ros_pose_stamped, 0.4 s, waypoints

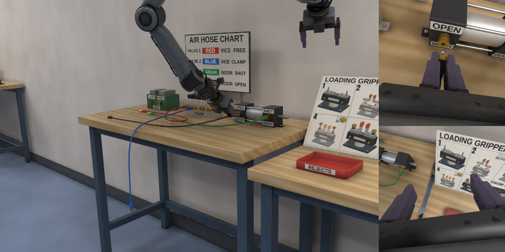R 274 -158 1206, 65 16 -75, 31 -95 6, 94. L 364 260 905, 78 -9 -61, -11 -99 0, 14. Base. Camera -1043 -644 1230, 76 62 -22, 62 -78 -4
right_pose: {position: {x: 0.2739, y: -0.1579, z: 1.2056}, orientation: {x: -0.921, y: -0.156, z: -0.356, w: 0.029}}
right_gripper: {position: 0.0940}
left_pose: {position: {x: 0.3636, y: 0.2599, z: 0.9054}, orientation: {x: 0.897, y: -0.049, z: 0.438, w: 0.025}}
left_gripper: {position: 0.0139}
base: {forward: 0.0000, left: 0.0000, turn_left: 0.000}

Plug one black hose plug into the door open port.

right_pose: {position: {x: 0.2740, y: -0.1579, z: 1.2057}, orientation: {x: -0.921, y: -0.156, z: -0.356, w: 0.029}}
left_pose: {position: {x: 0.3797, y: 0.2590, z: 0.9076}, orientation: {x: 0.893, y: -0.050, z: 0.447, w: 0.024}}
left_gripper: {position: 0.0000}
base: {forward: 0.0001, left: 0.0000, turn_left: 0.000}
